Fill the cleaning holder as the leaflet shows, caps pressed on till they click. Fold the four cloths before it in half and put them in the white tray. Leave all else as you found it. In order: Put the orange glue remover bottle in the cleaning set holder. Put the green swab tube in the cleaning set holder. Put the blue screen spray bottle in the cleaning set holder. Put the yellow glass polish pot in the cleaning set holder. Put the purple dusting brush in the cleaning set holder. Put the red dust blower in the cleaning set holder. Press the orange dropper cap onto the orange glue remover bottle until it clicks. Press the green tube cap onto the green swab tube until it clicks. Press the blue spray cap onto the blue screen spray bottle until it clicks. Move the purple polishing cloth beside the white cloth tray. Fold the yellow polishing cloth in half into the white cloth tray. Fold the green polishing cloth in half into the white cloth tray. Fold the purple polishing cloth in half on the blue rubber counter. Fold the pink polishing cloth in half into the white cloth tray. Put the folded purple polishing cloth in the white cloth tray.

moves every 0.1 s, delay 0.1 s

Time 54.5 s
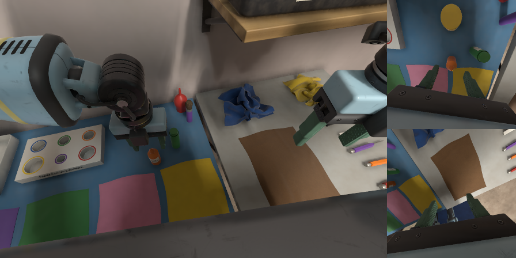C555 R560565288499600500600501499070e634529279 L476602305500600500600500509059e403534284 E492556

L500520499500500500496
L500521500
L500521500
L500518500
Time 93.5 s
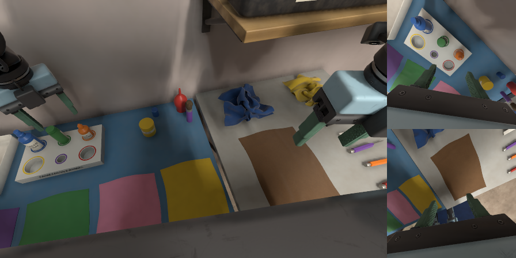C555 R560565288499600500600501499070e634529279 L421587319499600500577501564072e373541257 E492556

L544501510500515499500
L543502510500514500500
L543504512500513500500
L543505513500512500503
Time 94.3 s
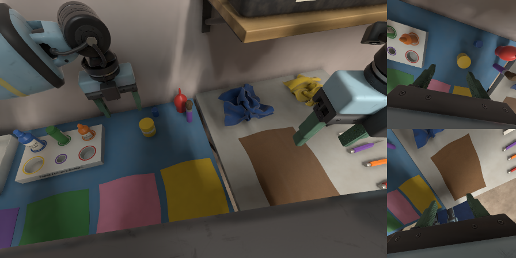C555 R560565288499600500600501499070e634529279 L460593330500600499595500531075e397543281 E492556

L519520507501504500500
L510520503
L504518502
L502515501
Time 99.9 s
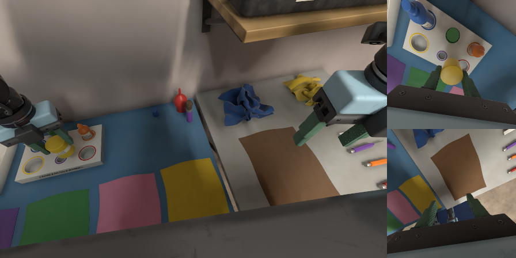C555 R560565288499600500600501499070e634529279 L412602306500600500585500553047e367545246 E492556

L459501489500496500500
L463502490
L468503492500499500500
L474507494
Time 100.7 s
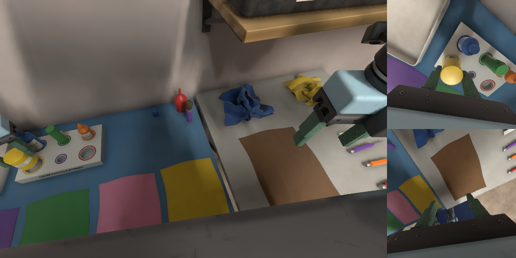C555 R560565288499600500600501499070e634529279 L388607300500600500582500558047e362544228 E492556

L500505500
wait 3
L501500500
hold
L501501500
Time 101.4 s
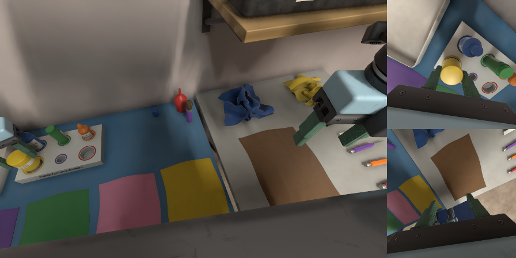C555 R560565288499600500600501499070e634529279 L388609300500600500582500558047e362545228 E492556

L501502500
L500504500
L500504499
L500505499
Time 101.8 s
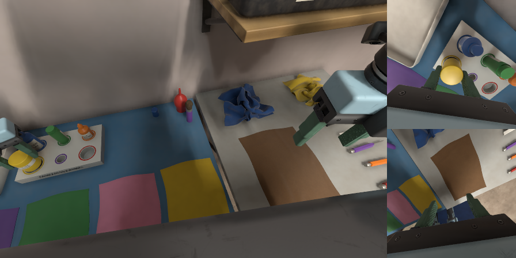C555 R560565288499600500600501499070e634529279 L388610300500600500582500558047e362545228 E492556

L500506500
L500507500
L500507500
L500507500
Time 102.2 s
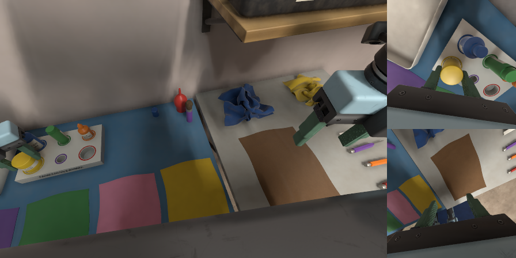C555 R560565288499600500600501499070e634529279 L388612300500600500582500558047e362546228 E492556

L500506500
L500504500
L500503500
hold
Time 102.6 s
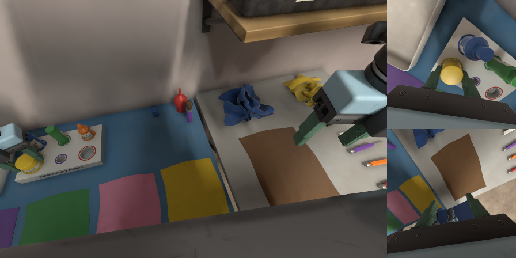C555 R560565288499600500600501499070e634529279 L388615300500600500582500558047e362547229 E492556

hold
L499501500500500500519
hold
L500500500
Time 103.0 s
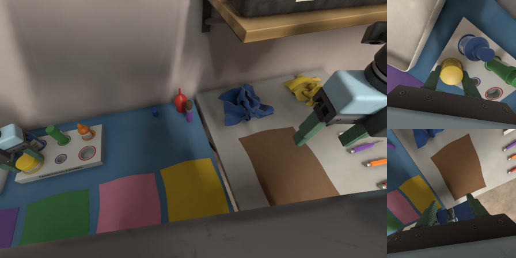C555 R560565288499600500600501499070e634529279 L388615300500600500582500558055e362547229 E492556

hold
hold
hold
L500497500
L500493500
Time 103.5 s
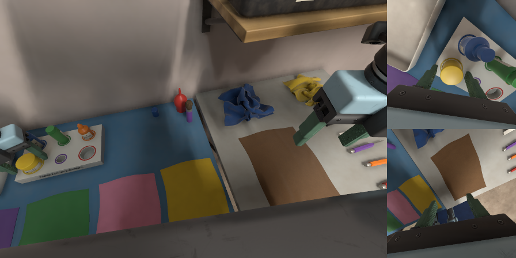C555 R560565288499600500600501499070e634529279 L388615300500600500582500558066e362547229 E492556

L500488500
L500482500
L501475500
L503470499e499490498
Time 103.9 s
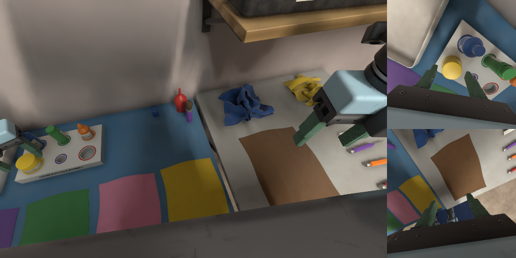C555 R560565288499600500600501499070e634529279 L388609300500600500582500558066e362546228 E492556

L513468494502503502500e498489494
L524468490505505504500
L530477493506507504500
L532488501506507504496
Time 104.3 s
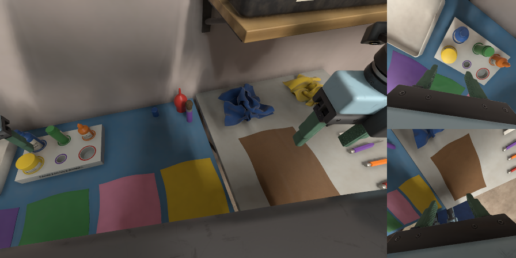C555 R560565288499600500600501499070e634529279 L395595297496600505585500553066e361542226 E492556

L535495507506508503500
L537497510507508503496
L540498511508508503500
L543498512508508503495e511500533
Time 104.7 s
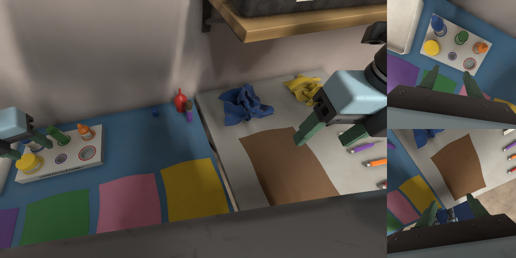C555 R560565288499600500600501499070e634529279 L411593300492598516590500543058e363542232 E492556

L545498514508508503500e513499536
L546498515508509503496
L546499514508508503500
L546499514509508503500
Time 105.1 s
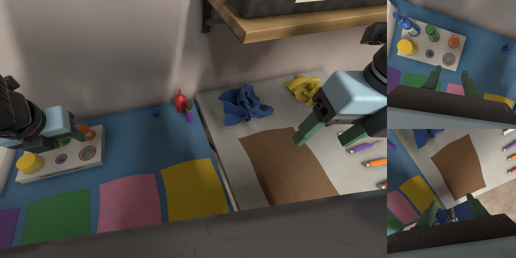C555 R560565288499600500600501499070e634529279 L431592306491595529595500531049e368543248 E492556

L546498515509507502500
L545499515508506502500
L545500515508506502500e531501537
L546501516508506502500
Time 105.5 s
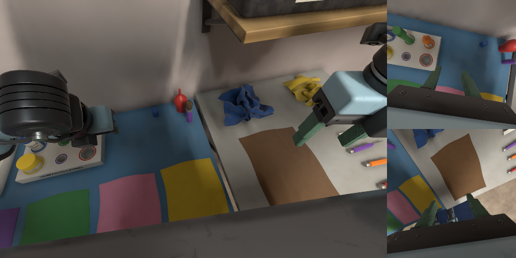C555 R560565288499600500600501499070e634529279 L448592311491591540597500523049e380545265 E492556

L547501517509506502500
L549503518509506501500
L550505518509506501500
L549505518509506501500
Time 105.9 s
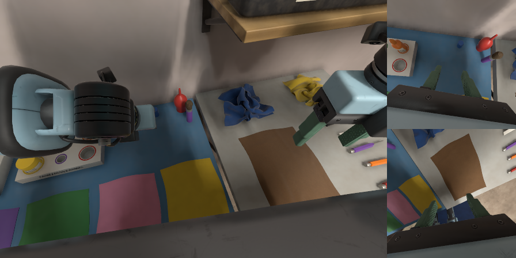C555 R560565288499600500600501499070e634529279 L472593319493584554599500513049e396546280 E492556

L546506518508505501500
L543507517508505500500
L537508516507504500500
L531509515506504500500
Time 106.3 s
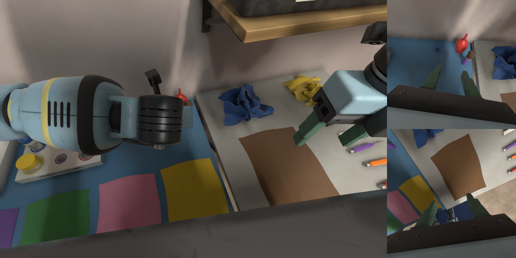C555 R560565288499600500600501499070e634529279 L492595326496577564600500506049e414549289 E492556

L523510513505503500500
L516511512504502500500
L511513513503502500500
L507515515502502500500
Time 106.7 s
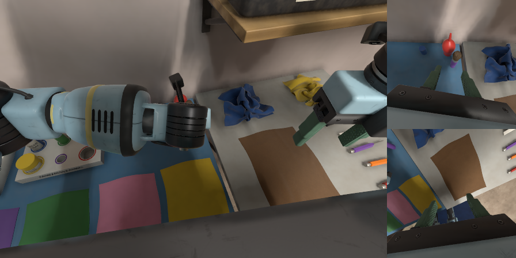C555 R560565288499600500600501499070e634529279 L500599331498573568600501502049e425552292 E492556

L503514514502501500500
L501511512
L500509508
L499506504
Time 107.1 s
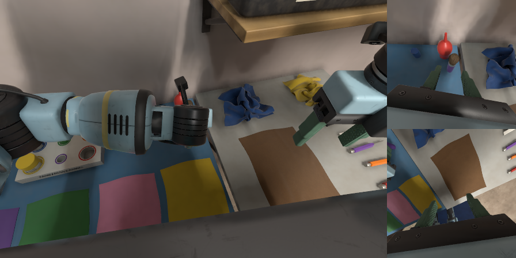C555 R560565288499600500600501499070e634529279 L503606338499571571600501501049e427555292 E492556

hold
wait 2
L500501501
L500502502500500500497
L500504504
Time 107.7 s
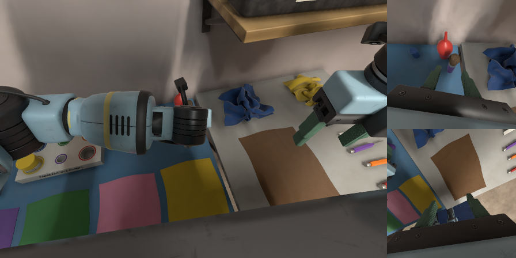C555 R560565288499600500600501499070e634529279 L502607339499571571600500501049e427555292 E492556

L500506506500500500497
L500508508
L500510509
L499510510
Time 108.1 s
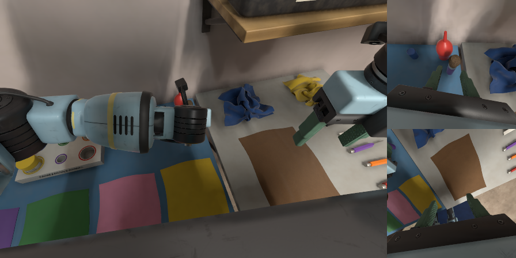C555 R560565288499600500600501499070e634529279 L502609341499571570600500501044e428556292 E492556

L499510510500500500497
L500509508
L500508506
L500505504
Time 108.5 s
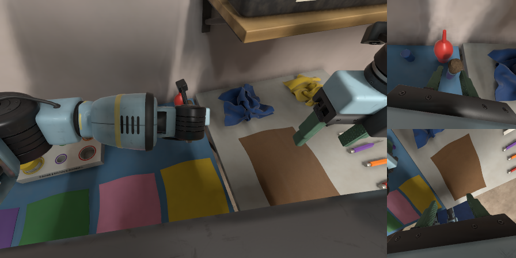C555 R560565288499600500600501499070e634529279 L502614345499571570600500501041e429558291 E492556

L500502502
L500501501
hold
hold
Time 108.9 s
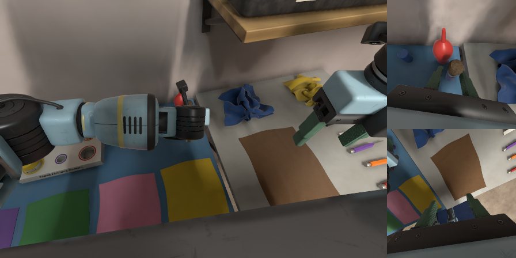C555 R560565288499600500600501499070e634529279 L502615346499571570600500501041e429559291 E492556

hold
L500500500500500500495
hold
L500500500500500500495
hold
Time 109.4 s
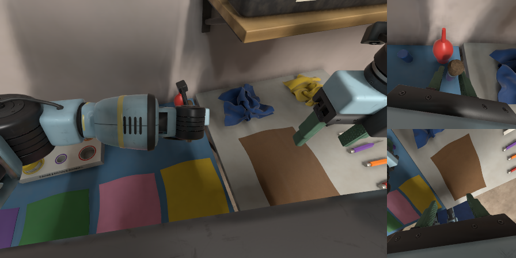C555 R560565288499600500600501499070e634529279 L502615346499571570600500501036e429559291 E492556

L500499500500500500495
hold
L500500500500500500495
hold
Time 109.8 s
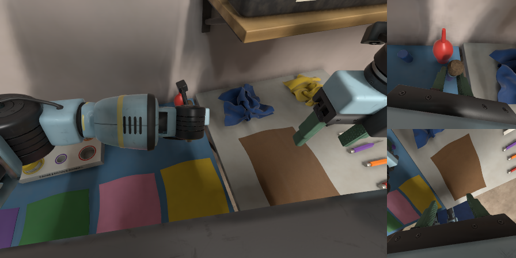C555 R560565288499600500600501499070e634529279 L502615346499571570600500501026e429559291 E492556

L500501500500500500495
hold
L500501500500500500495
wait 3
L500499500
L500496500
L500490499
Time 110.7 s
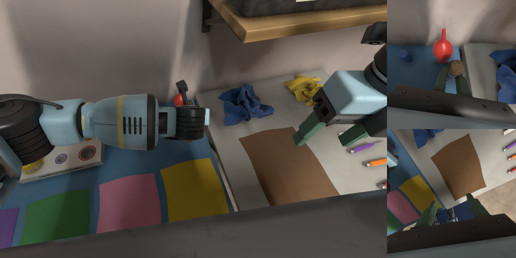C555 R560565288499600500600501499070e634529279 L502615346499571571600500501021e429559291 E492556

L499486496
L497484493
L493483490
L483482484
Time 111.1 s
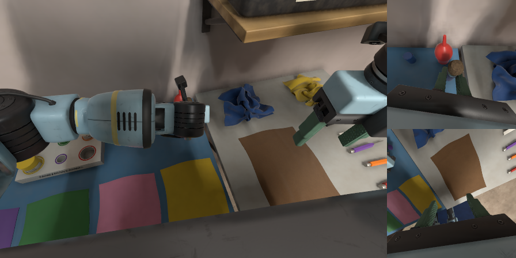C555 R560565288499600500600501499070e634529279 L502610345499571571600500501021e427556292 E492556

L473483477
L464485474
L459488473
L458493476
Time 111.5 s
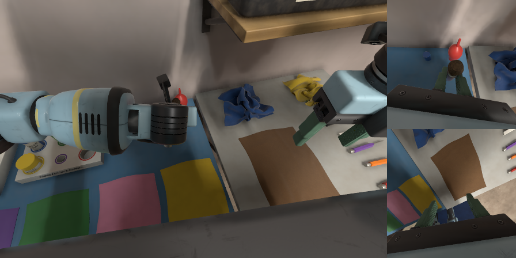C555 R560565288499600500600501499070e634529279 L491602336499571571600500501021e415552289 E492556

L459496481
L458498484
L458500485
L457500485
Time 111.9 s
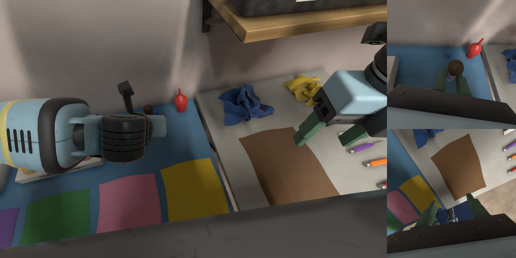C555 R560565288499600500600501499070e634529279 L473600327499571571600500501021e397549280 E492556

L456500484
L455500484
L455500485
L455500486
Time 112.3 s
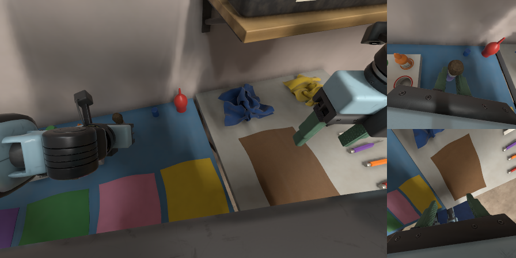C555 R560565288499600500600501499070e634529279 L453600320499571571600500501021e379547264 E492556

L456500486
L457500486
L459500487
L461500488
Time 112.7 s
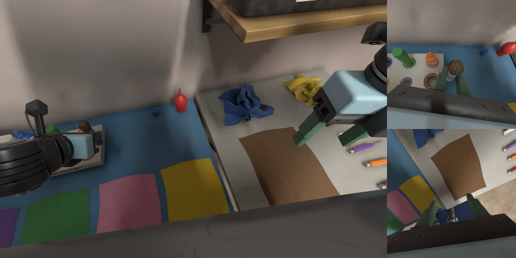C555 R560565288499600500600501499070e634529279 L434600314499571571600500501021e366545243 E492556

L463500488499500500500
L466500489
L469501491
L471504493
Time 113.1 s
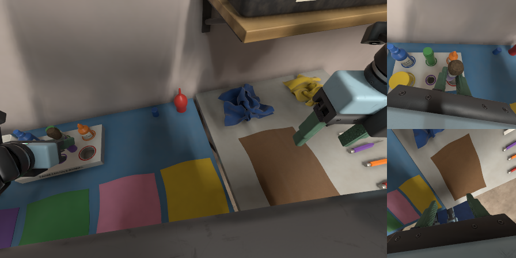C555 R560565288499600500600501499070e634529279 L418599309499571571600500501021e361544222 E492556

L473507495
L481510497
L490511498
L496510499
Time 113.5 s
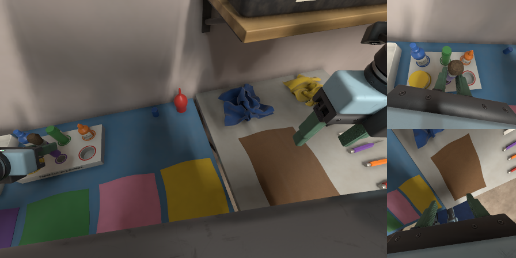C555 R560565288499600500600501499070e634529279 L407602307499571571600500501021e360543211 E492556

L499509499
L499507500
L499505500
hold
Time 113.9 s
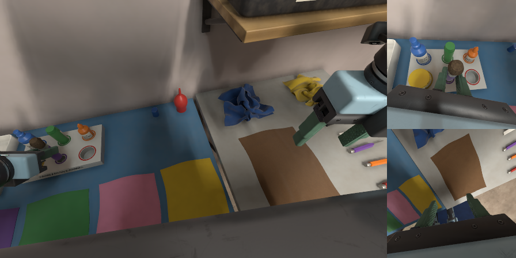C555 R560565288499600500600501499070e634529279 L406606307499571571600500501021e360543211 E492556

hold
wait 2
L501501500
L501502500
L500503500
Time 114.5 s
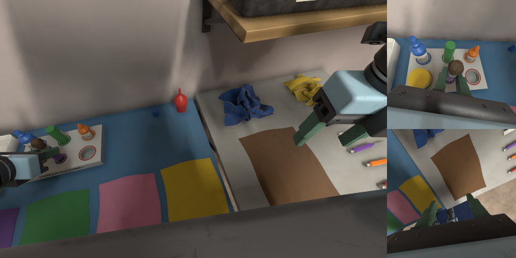C555 R560565288499600500600501499070e634529279 L406607307499571571600500501021e360544211 E492556

L500503500
L500504500
L500506500
L500507500
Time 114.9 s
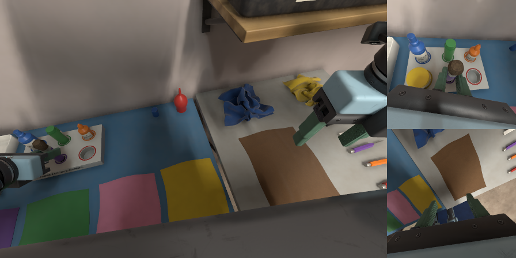C555 R560565288499600500600501499070e634529279 L406609307499571571600500501021e360544212 E492556

L501507500
L500508500
L500508500
L500506500
